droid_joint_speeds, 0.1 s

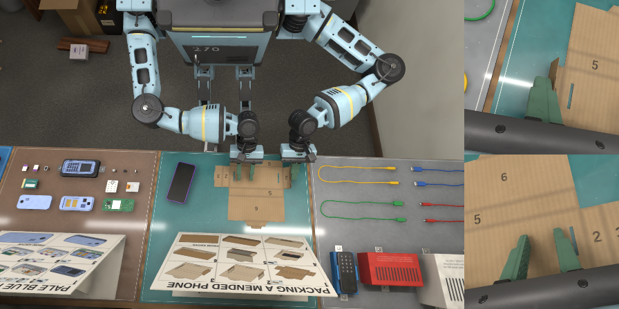R joints 99 -2 -92 88 -143 89 92, 528 93 17, 58 -1 -81, -1 -100 0, 32. L joints 96 59 -85 122 -139 70 70, 527 263 32, 57 0 -82, 0 -100 0, 0. Torso joints 403. Base. Camera 816 50 932, -38 -1 -93, -1 100 0

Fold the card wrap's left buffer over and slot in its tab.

[0.00, 0.00, 0.00, 0.00, 0.00, 0.00, 0.00, 0.71, 0.04, -0.13, 0.04, 0.02, 0.03, 0.15, 0.05, 1.00, 0.000, 0.000, 0.000, 0.00]
